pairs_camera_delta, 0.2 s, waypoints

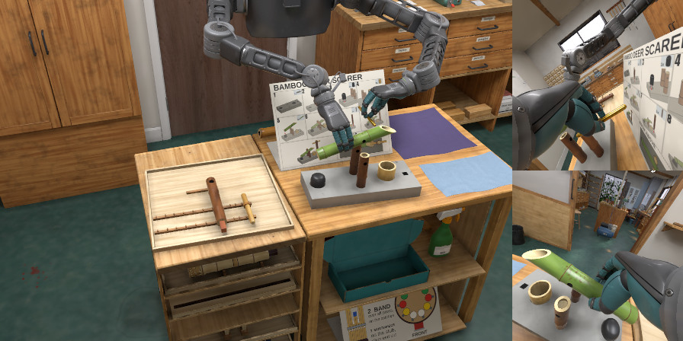R 277 -86 1594, 32 76 56, 21 52 -83, 29, tips 14 25 124, 20 69 125, 3 69 125, -12 69 121. L 371 -188 1720, -46 79 41, 83 22 51, 5, tips 15 -37 124, 24 -56 126, 6 -57 126, -10 -43 56. Base. Camera 1786, -2 -81 -58

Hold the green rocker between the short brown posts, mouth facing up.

R: position x=+0 y=+6 z=+5 rotation rx=-0.1 ry=+0.0 rz=-0.1 grip=-15 thumb thumb_x=+1 thumb_y=+35 thumb_z=-14 index index_x=+0 index_y=-21 index_z=-7 middle middle_x=+1 middle_y=-10 middle_z=-4 ring ring_x=+0 ring_y=-5 ring_z=-1 | L: position x=-43 y=+13 z=+11 rotation rx=-1.4 ry=+1.4 rz=+5.2 grip=-5 thumb thumb_x=+3 thumb_y=-15 thumb_z=-5 index index_x=-2 index_y=+8 index_z=-3 middle middle_x=-1 middle_y=+7 middle_z=-3 ring ring_x=+0 ring_y=+0 ring_z=+0 | base forward=+0 left=+0 turn_left=+0.0
